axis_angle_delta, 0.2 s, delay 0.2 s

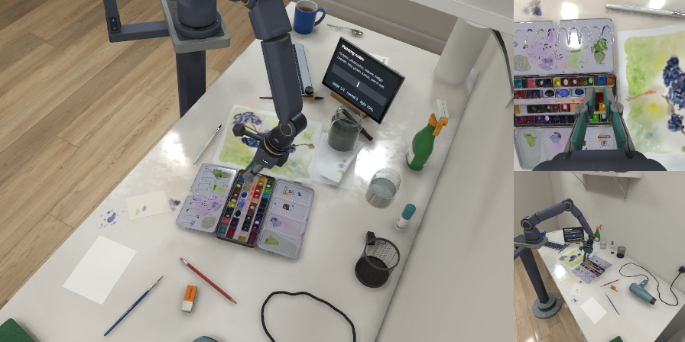R 509 52 806, -20 -32 -93, -85 52 0, 14. Camera 1243 -224 1794, -58 23 -78, 28 96 7

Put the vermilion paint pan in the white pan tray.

position: 0.0 0.2 -0.6; rotation: -0.01 -0.54 -0.84 0.4; gripper: 0.0
